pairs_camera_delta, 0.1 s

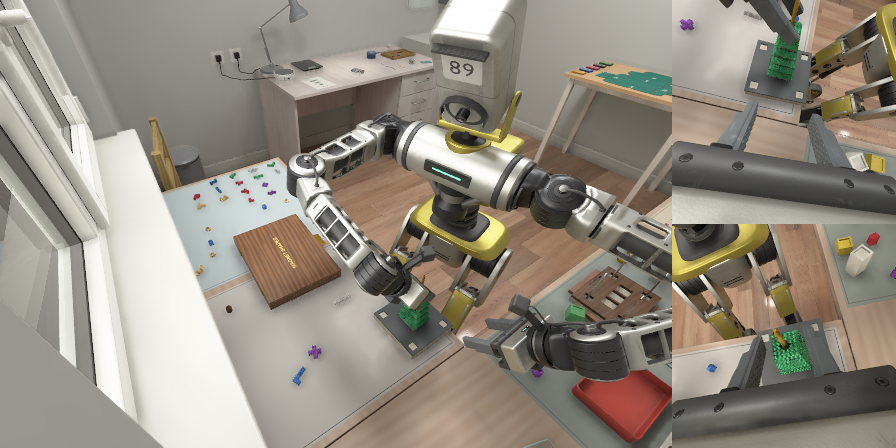R 193 146 760, 59 27 77, 56 54 -62, 46. L 289 217 666, -40 15 90, 82 -38 43, 60. Base. Camera 759, 0 -75 -66

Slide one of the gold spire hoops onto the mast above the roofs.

R: position x=-2 y=+0 z=-3 | L: position x=+0 y=+0 z=+0 | base forward=+0 left=+0 turn_left=+0.0
